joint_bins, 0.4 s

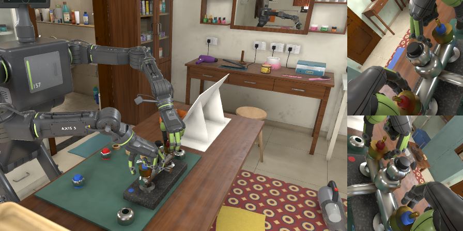R joints 75 25 -73 62 80 -55 -11, 648 -97 119, 1 1 -100, 72 70 2, 61, tips 15 8 124, 24 84 125, 6 83 126, -10 40 62, -22 40 55. L joints 90 23 -103 68 85 -43 17, 643 73 123, -1 0 -100, -85 53 1, 36, tips 15 -21 124, 24 -73 125, 6 -72 125, -10 -42 56, -22 -41 51. Torso joints 445. Base. Camera 1076 -746 652, -42 82 -40, 88 47 3

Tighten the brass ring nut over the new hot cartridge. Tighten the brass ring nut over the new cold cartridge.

127 126 132 121 138 124 107 149 128 129 129 128 127 128 128 128 128 128 128 131 128 128 131 128 128 128 128 128 128 128 57 128 128 128 128 128 128 128 128 128 128 128 128 128 128 128 128 128 128 128
